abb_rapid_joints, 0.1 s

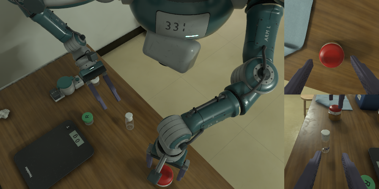R joints 8 90 -95 127 -99 -37 -44, 172 -202 88, 62 55 -56, 67 -75 0, 43. L joints 67 -1 -82 58 64 -82 -140, 387 -13 86, 5 -3 -100, -33 -94 1, 80. Torso joints 563. Camera 606 -47 791, -56 -6 -83, -9 100 -2
T_ROB_R: MoveAbsJ [8.0,90.4,-95.1,126.8,-99.4,-36.6,-43.8], vmax, fine, tool0;
T_ROB_R: g_MoveTo 43.0;
T_ROB_L: MoveAbsJ [67.0,-1.1,-81.8,58.3,64.4,-82.1,-140.3], vmax, fine, tool0;
T_ROB_L: g_MoveTo 79.7;
Set_torso [563.1];

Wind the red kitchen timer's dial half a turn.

T_ROB_R: MoveAbsJ [7.9,90.4,-95.1,126.8,-99.4,-36.6,-43.8], vmax, fine, tool0;
T_ROB_L: MoveAbsJ [65.4,9.7,-82.4,80.5,57.8,-79.1,-129.1], vmax, fine, tool0;
